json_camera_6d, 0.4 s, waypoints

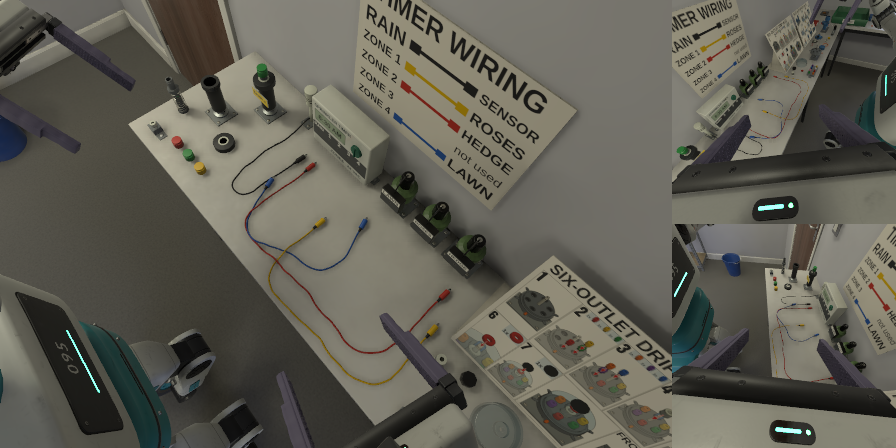R 4 155 454, -36 -33 87, 88 -44 19, 128. L -358 -171 581, 74 53 42, -31 82 -48, 128. Base. Camera 875, 2 -42 -91
{"right": {"position": [0.004, 0.155, 0.454], "rotation": [-0.325, -0.832, -0.450, 0.875, -0.445, 0.189], "gripper": 0.128}, "left": {"position": [-0.358, -0.171, 0.581], "rotation": [0.594, -0.227, -0.772, -0.313, 0.819, -0.482], "gripper": 0.128}, "base": [0.000, 0.000, 0.000]}

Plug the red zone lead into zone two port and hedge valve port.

{"right": {"position": [0.041, 0.153, 0.512], "rotation": [-0.178, -0.900, -0.398, 0.960, -0.248, 0.132], "gripper": 0.085}, "left": {"position": [-0.311, -0.172, 0.640], "rotation": [0.604, -0.375, -0.704, -0.121, 0.829, -0.546], "gripper": 0.093}, "base": [0.000, 0.000, 0.000]}
